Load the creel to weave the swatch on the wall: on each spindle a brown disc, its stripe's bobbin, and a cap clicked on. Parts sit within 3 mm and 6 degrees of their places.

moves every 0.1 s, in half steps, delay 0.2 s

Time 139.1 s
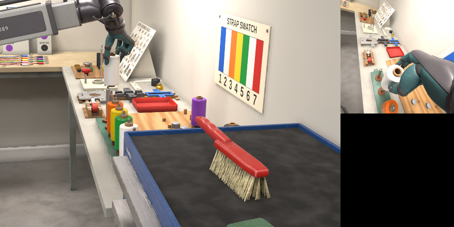C517 R452584670476596512550502586045t515515622i524576623m506575623r492529564l483531556e430541633

hold
R501510499
R501522499
R501526499
R501528499
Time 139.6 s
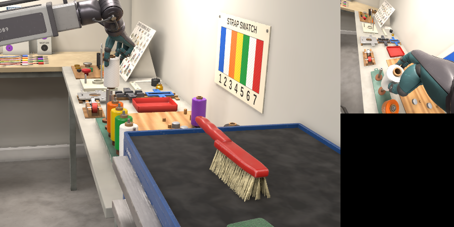C517 R452586670475596512550502586045t515515622i524576623m506575623r492529564l483531556e430543633

R501530499
R501534499
R501548499
R501562499
R501576499
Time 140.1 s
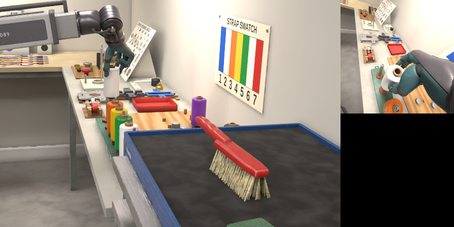C517 R452595670475596512550502586045t515515622i524576623m506575623r492529564l483531556e429550633

R501582499
R503572497
R503558497
R503538500
R500524500
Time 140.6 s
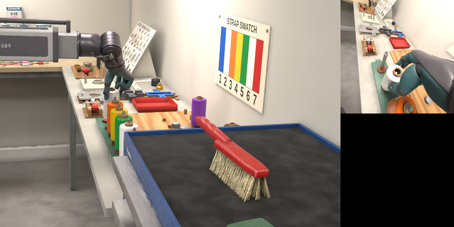C517 R452616670475596513550502587045t515515622i524576623m506575623r492529564l483531556e429566633

R501512499
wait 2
R501504499t501519496i498491499m501490498
Rt500506499i499497500m500497499r500500499
Rt500499500i500501500m499500500r500500499l499500500
Rm499500500r499500500l499500500
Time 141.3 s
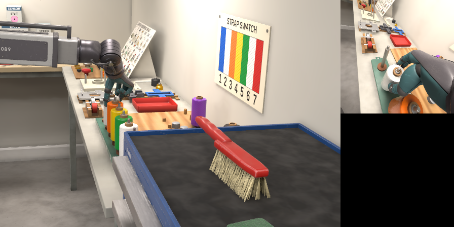C517 R452620670476596513550502586046t515515622i524577623m506575623r492529564l483531556e429571633

Rt500499500m500501500r499500500l501500500
R501502501t500499500i500501500r500500501l501500500
Rt500497500i500503500m500503500r501500500
R501498499t500494499i500508500m500508500r500500503l500500502
R501480499t500492499i500510500m500511500r499501506l500500508
R501458499t500495500l500501510
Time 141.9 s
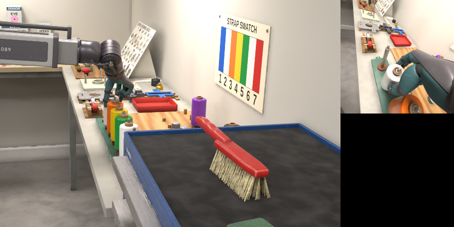C517 R452621670475596512550502587051t515512622i524579623m506577623r492529564l483531556e429571633

R504438496l500500506
R511426492501504501500m501502500r500500505l500500505
R533428476501512501500t500501500r500500505l500501506
R556440460504522501500
R573456446506530503500r500501503l500501502
